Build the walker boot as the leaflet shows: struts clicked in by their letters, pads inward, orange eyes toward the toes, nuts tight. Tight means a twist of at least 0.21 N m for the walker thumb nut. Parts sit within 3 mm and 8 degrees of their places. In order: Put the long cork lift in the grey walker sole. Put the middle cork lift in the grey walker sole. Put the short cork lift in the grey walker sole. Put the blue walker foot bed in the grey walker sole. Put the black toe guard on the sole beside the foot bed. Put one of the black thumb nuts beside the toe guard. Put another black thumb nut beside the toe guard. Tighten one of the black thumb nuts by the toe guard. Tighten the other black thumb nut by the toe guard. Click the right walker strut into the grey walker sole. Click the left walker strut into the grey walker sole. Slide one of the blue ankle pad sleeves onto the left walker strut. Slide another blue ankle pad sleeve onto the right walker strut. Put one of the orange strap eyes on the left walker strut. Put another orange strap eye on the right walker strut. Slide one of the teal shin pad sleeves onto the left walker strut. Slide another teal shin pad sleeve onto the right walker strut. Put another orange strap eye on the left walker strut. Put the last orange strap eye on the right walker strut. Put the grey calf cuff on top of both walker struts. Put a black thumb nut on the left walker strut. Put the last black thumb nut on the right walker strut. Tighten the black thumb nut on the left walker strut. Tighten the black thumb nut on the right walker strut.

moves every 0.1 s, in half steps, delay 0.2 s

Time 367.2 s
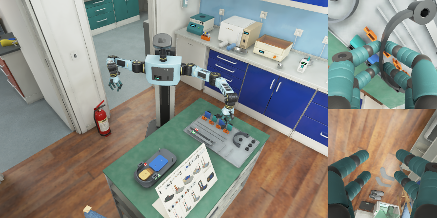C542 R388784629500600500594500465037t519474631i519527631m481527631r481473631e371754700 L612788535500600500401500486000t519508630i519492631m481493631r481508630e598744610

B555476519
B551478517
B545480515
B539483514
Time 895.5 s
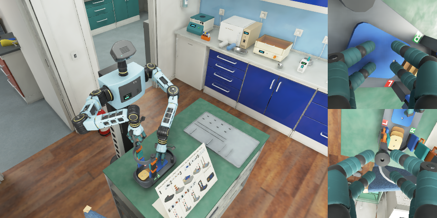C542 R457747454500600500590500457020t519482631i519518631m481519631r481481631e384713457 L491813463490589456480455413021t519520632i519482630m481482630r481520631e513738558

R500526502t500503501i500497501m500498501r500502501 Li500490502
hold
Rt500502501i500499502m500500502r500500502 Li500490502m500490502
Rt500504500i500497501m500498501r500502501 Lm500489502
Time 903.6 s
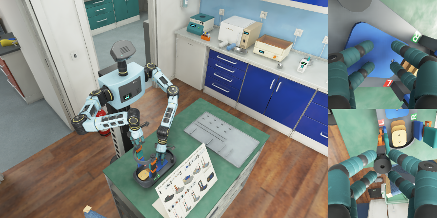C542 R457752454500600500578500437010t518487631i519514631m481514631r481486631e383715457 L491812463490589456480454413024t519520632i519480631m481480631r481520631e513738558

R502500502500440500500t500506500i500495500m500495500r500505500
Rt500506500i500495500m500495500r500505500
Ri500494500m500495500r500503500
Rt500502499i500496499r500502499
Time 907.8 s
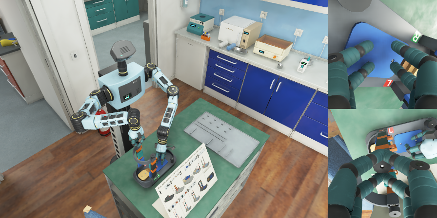C542 R457753454500600500590500543000t520498630i519505630m481503629r481497629e382709457 L491812463490589456480455413024t519520632i519480631m481480631r481520631e513738558

Rt499486501i500513501m500514502r500485502
R502500502500500500500t499487501i500514501m500514502r500485502
R502500502t499495500i500511501m500511501r500490501
Rt500499500i500503500m500503500r500498500
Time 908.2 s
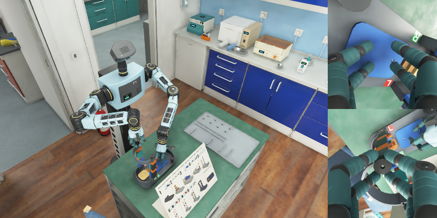C542 R457753454500600500594500534015t519484631i519515631m481515631r481485631e382709458 L491812463490589456480455413024t519520632i519480631m481480631r481520631e513738558

R502500502500492500500t500502500i500499500m500499500r500501500
R500500502500452500500i500497500
R500500502500404500500r500502500 Li500490503
R500498502500366500500
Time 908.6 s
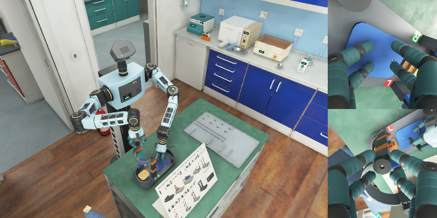C542 R457753454500600500592500540019t518483631i519518631m481518631r481482631e382709457 L491812463490589456480455413024t519520632i519480631m481480631r481520631e513738558

R502500502500350500500m500499500
R502500500500346500500e506504498
R502500500500344500500 Lm500488502
R502500502500344500500 Li500490502
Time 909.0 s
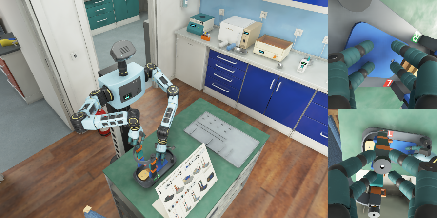C542 R457753454500600500546500589017t518483631i519517631m481517631r481483631e382711457 L491812463490589456480455413024t519520632i519480631m481480631r481520631e513738558

R500500502498344500500
R500498502498344500500
R500500502498346500500e502500500
R502498502500346500500
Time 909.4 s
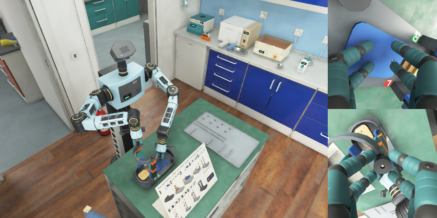C542 R457753454500600500461500592017t518483631i519517631m481517631r481483631e382712457 L491812463490589456480455413024t519520632i519480631m481480631r481520631e513738558

R502500502500346500500
R502500502500344500500
R500500502500344500500
R500500502500344500500
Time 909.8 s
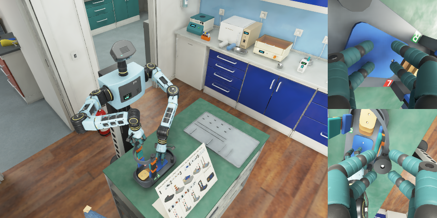C542 R457753454500600500404500529017t518483631i519517631m481516631r481483631e382712457 L491812463490589456480455413023t519520632i519480631m481480631r481520631e513738558

R500500500500344500500
R502500500500346500500e500500500
R502500502500346500500
R502500502500346500500
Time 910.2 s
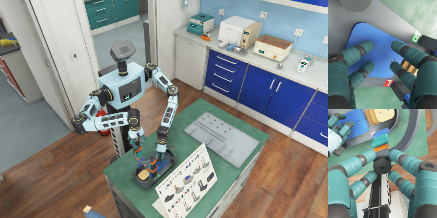C542 R457753454500600500417500444017t518483631i519517631m481516631r481483631e383714457 L491812463490589456480455413024t519520632i519480631m481480631r481520631e513738558

R502500502500344500500
R500500502500344500500 Li500490502
R500500502500344500500
R500498500500344500500e500500500 Li500490501
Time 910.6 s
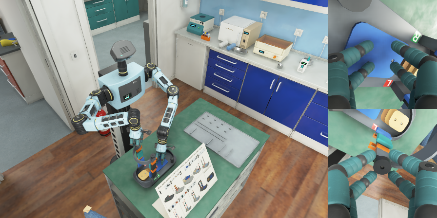C542 R457753454500600500490500401017t518483631i519517631m481516631r481483631e383714457 L491812463490589456480455413024t519520632i519480631m481480631r481520631e513738558

R502498500500344500500t500504500i500495500m500496500r500505500
R502500502500346500500
R502500502500354500500t500504500m500495500 Lm500488502
R500500502500394502500t500504500i500495500m500495500r500505500
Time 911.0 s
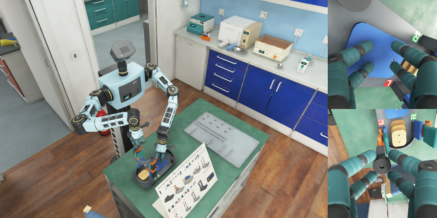C542 R457753454500600500578500437011t518486631i519514631m481514631r481486631e383715456 L491812463490589456480455413024t519520632i519480631m481480631r481520631e513738558

R500500502500440502500t500504500i500495500m500495500r500505500
Rt500504500i500495500m500495500r500505500
Rt500504500i500500499m500495500r500505500
Rt500505500i500501500m500495500r500506500
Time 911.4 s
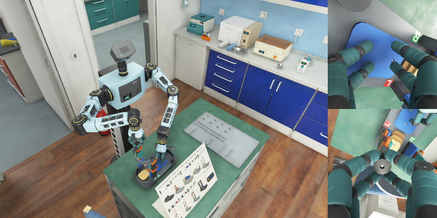C542 R457753454500600500598500479004t519490631i519510631m481510631r481490631e383716456 L491812463490589456480455413024t519520632i519480631m481480631r481520631e513738558

Rt500505500 Li500490503
Rt500503498i500493498m500495497r500506497
Rt500506496i500487495m500489494r500511494 Li500491503
R502500502500526500500t500511494i500480491m500481490r500518490
R502498502500574500500i500481492
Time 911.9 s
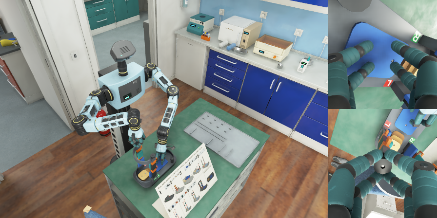C542 R457753454500600500598500479000t519493631i519509631m481507631r481494631e383716456 L491812463490589456480455413024t519520632i519480631m481480631r481520631e513738558

R502498502500618500500i500483492
R502498502500644500500m500486493e496490502 Lm500488503
R500498502500652500500
R500498502498654500500
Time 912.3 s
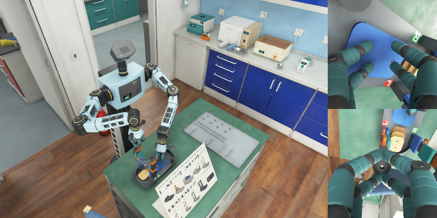C542 R457753454499600500581501442000t519494630i519506631m481503630r481497630e383716456 L491812463490589456480455413024t519520632i519480631m481480631r481520631e513738558

R502498502498656500500
R502498502498656500500
R502498502500656500500
R502498502500656500500
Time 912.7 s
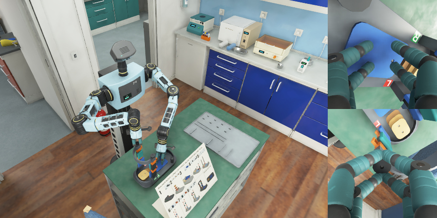C542 R457753454500600500496500400000t519494630i519506631m481503630r481497630e383714457 L491812463490589456480455413024t519520632i519480631m481480631r481520631e513738558

R502498502500656500500e502494500
R502498502498656500500 Lm500489502
R502498502498656500500
R502498502498656500500e498488502 Li500492502
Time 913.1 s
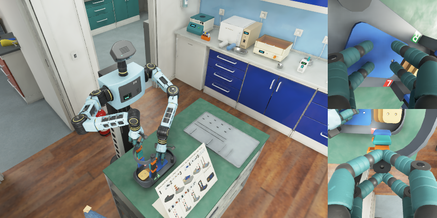C542 R457753454500600500421500439000t519494630i519506631m481503630r481497630e383714457 L491812463490589456480455413024t519520632i519480631m481480631r481520631e513738558

R502498500500656500500
R502498500500654500500
R502498500500654500500
R502498500500656500500
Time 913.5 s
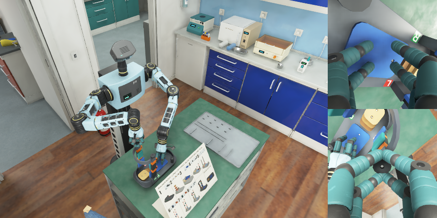C542 R457753454500600500403500522000t519494630i519506631m481503630r481497630e382712457 L491812463490589456480455413024t519520632i519480631m481480631r481520631e513738558

R502498500500656500500
R502498500500656500500e500490502
R500498502500656500500
R500498502500656500500
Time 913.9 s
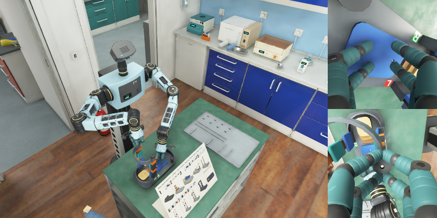C542 R457753454500600500446500584000t519495630i519506631m481504630r481497630e382712457 L491812463490589456480455413024t519520632i519480631m481480631r481520631e513738558

R500498502500656500500
R500498500500656502500 Lm500489503
R500498500500656502500
R500496502500654500500e502488502
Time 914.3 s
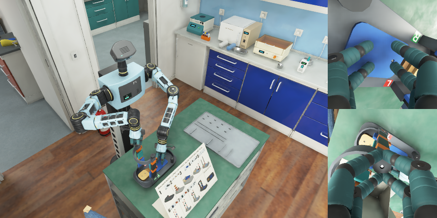C542 R457753454500600500530500595000t519495630i519506631m481503630r481497630e382711457 L491812463490589456480455413024t519520632i519480631m481480631r481520631e513738558

R500496502500628500500t499508497i500486493m500488493r500511494
R500496502500582500500t499500499i500496497m500498497r500501498
Rt499492501i500506500m500509501r500490501
Rt499489501i500510500m500513501r500486501
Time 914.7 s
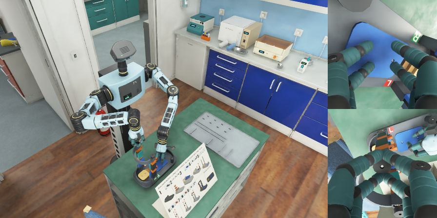C542 R457753454500600500590500544000t519494630i519506631m481503630r481497630e382710457 L491812463490589456480455413024t519520632i519480631m481480631r481520631e513738558

Rt499489501i500511501m500514502r500485502
Rt500491501i500510501m500512501r500487501
Rt500498500i500504500m500505500r500495500 Lm500488502
Ri500501500m500501500r500499500
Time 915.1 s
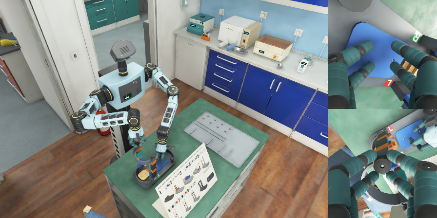C542 R457753454500600500594500535015t518484631i519515631m481515631r481485631e382709457 L491812463490589456480455413023t519520632i519480631m481480631r481520631e513738558

R502500502500474500500t500502500i500499500m500498500r500502500
R502500502500428500500
R502500502500384500500i500499500
R502500502500356500500
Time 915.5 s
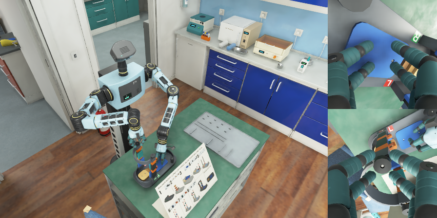C542 R457753454500600500591500541019t518483631i519518631m481518631r481482631e382709457 L491812463490589456480455413023t519520632i519480631m481480631r481520631e513738558

R500500500500348500500
R500500500500344500500e498500500
R500500500500344500500
R502500502500344500500
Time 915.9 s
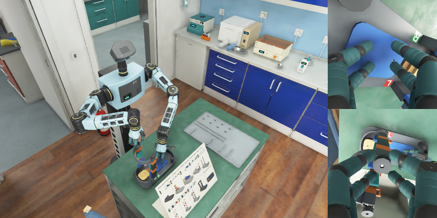C542 R457753454500600500536500593018t518483631i519517631m481517631r481483631e382711457 L491812463490589456480455413023t519520632i519480631m481480631r481520631e513738558

R502500502500346500500
R502500502500346500500
R502500502500346500500
R500500502500344500500
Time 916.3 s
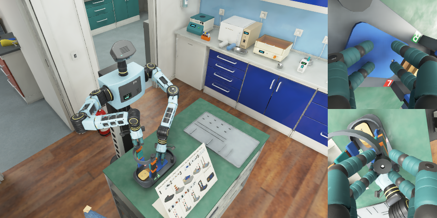C542 R457753454500600500451500587018t518483631i519517631m481517631r481483631e382711457 L491812463490589456480455413023t519520632i519480631m481480631r481520631e513738558

R500500502500344500500e498502500
R500500502500344500500
R500500502500344500500
R500500502500346500500
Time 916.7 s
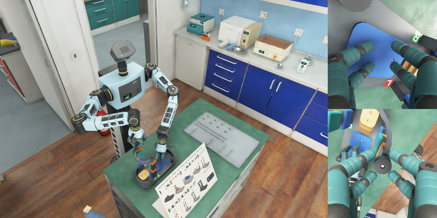C542 R457753454499600500402499518018t518483631i519517631m481517631r481483631e383713457 L491812463490589456480455413023t519520632i519480631m481480631r481520631e513738558

R502500502500346498500
R502498502500346498500
R502498502500344500500e500500500
R500500502500344500500
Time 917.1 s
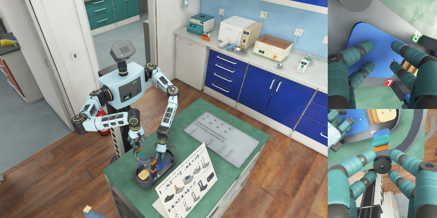C542 R457753454500600500423500436018t518483631i519517631m481517631r481483631e383713457 L491812463490589456480455413023t519520632i519480631m481480631r481520631e513738558

R500500500500344500500
R502500500500344500500
R502500500500344500500
R502500502500344500500
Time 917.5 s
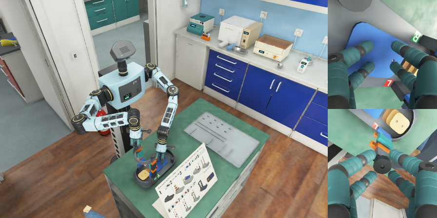C542 R457753454500600500512500401018t518483631i519517631m481517631r481483631e383714457 L491812463490589456480455413023t519520632i519480631m481480631r481520631e513738558

R500500502500346500500t500506500i500495500m500495500r500505500 Lm500487502
R500500502500346502500e502498500 Li500491502
R500498502500372500500t500506500i500495500m500494500r500505500
R502498502500418500500t500506500i500495500m500494500r500505500
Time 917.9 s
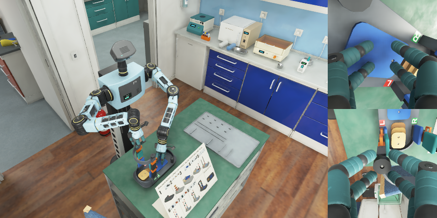C542 R457753454500600500578500437013t518486631i519515631m481515631r481485631e383716456 L491812463490589456480455413023t519520632i519480631m481480631r481520631e513738558

R502500502500462500500t500506500i500495500m500494500r500505500
Rt500506500i500495500m500494500r500505500
Ri500494500m500494500r500503500
Rt500504498i500495498m500495498r500505498
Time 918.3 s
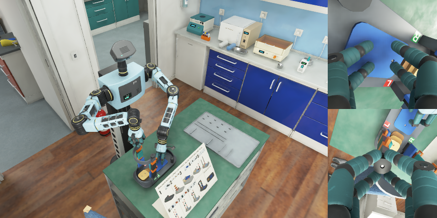C542 R457753454500600500598500479001t519492632i519510632m481509632r481490631e383715456 L491812463490589456480455413024t519520632i519480631m481480631r481520631e513738558

Rt500507496i500490495m500489494r500510495
Rt500511493i500485491m500484490r500516491 Lm500488502
R500500502500508500500t500513494i500483491m500482491r500518491
R500498502500548500500m500484492
R500498502500596500500r500516493
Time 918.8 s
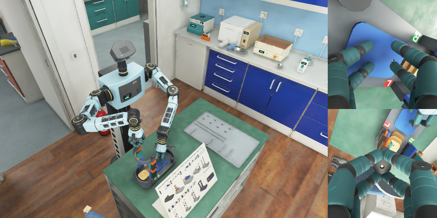C542 R457753454500600500598500479000t519495631i519507631m481505631r481492630e383715456 L491812463490589456480455413024t519520632i519480631m481480631r481520631e513738558

R502498502500634500500
R502498502500650500500
R502498502500654500500
R502498502500656500500e502494500
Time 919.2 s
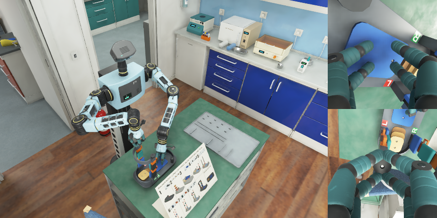C542 R457753454500600500581500442000t519496631i519507630m481505631r481494630e383715456 L491812463490589456480455413024t519520632i519480631m481480631r481520631e513738558

R502500502500656500500 Li500492502
R502500502500656500500
R500500502500656500500
R502498502500656500500e500490502
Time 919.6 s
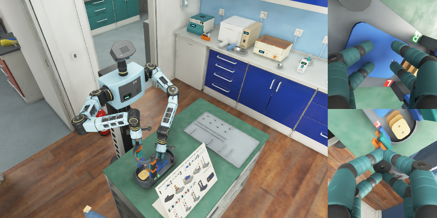C542 R457753454500600500507500400000t519496631i519507630m481505631r481494630e383715456 L491812463490589456480455413024t519520632i519480631m481480631r481520631e513738558

R502498502500656500500
R502498502500654500500 Lm500488503
R502500502500654500500
R502500500498656500500
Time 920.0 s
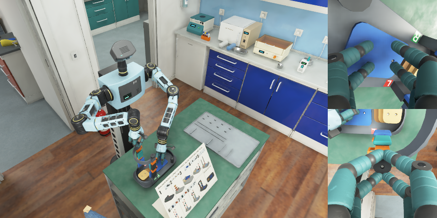C542 R457753454500600500421500439000t519496631i519507631m481505631r481494630e383713457 L491812463490589456480455413024t519520632i519480631m481480631r481520631e513738558

R502500502500656502500
R500498502500656502500e500488502
R500500502500656500500
R502500500500656500500
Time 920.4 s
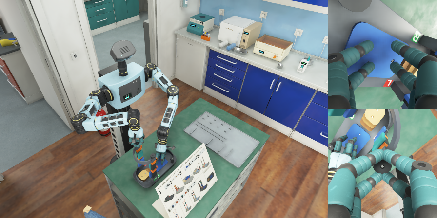C542 R457753454500600500403500522000t519496631i519507631m481505631r481494630e383713457 L491812463490589456480455413024t519520632i519480631m481480631r481520631e513738558

R502500502500656500500
R502500502500654500500
R502500502500654500500
R502500502500654500500
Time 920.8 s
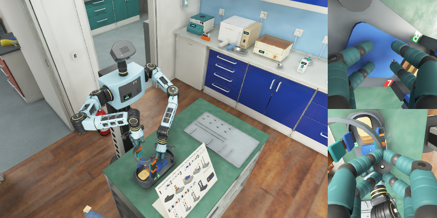C542 R457753454500600500455500589000t519496631i519507631m481505631r481494630e382712457 L491812463490589456480455413024t519520632i519480631m481480631r481520631e513738558

R500500502500656500500e500488502
R500500502500656500500
R502498502500656500500
R502498500502648500500t499510495i500484492
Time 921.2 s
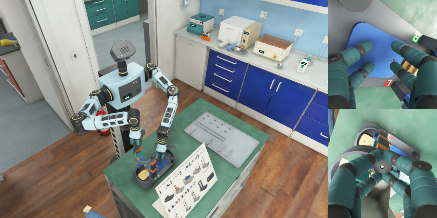C542 R457753454500600500540500592000t519496631i519507631m481505631r481494630e382710457 L491812463490589456480455413024t519520632i519480631m481480631r481520631e513738558

R502500500502606500500t499505497i500490495m500490495r500509495
R500500502500560500500t499495500i500501499m500502499r500498499
Rt499489500i500509500m500510500r500491500
Rt499488501i500509501m500511501r500490501 Lm500487502
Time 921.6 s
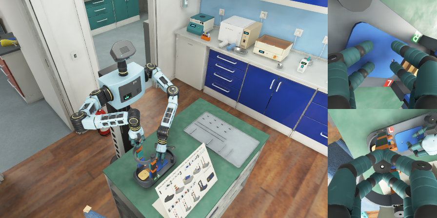C542 R457753454500600500592500540000t519495631i519507631m481506631r481494631e382710457 L491812463490589456480455413024t519520632i519480631m481480631r481520631e513738558

Rt500489500i500510501m500512500r500489501
Rt500495500i500505501m500506500r500493501
Rt500499500i500502500m500502500r500498500
R502500500500492500500t500501500
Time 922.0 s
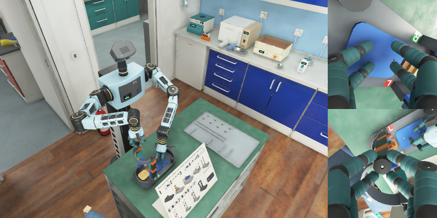C542 R457753454500600500594500534015t518484631i519515631m481515631r481485631e382710457 L491812463490589456480455413024t519520632i519480631m481480631r481520631e513738558

R502500500500450500500m500499500
R502500502500402500500t500501500m500499500
R502498502500364500500e504504498
R502498502500348500500
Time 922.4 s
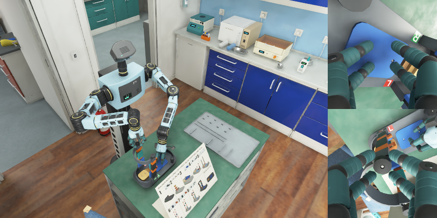C542 R457753454500600500591500540018t518483631i519517631m481517631r481483631e382710457 L491812463490589456480455413024t519520632i519480631m481480631r481520631e513738558

R500500502500344500500
R500500502500344502500
R500500502500344500500e504500500 Lm500487503
R502500502500344500500
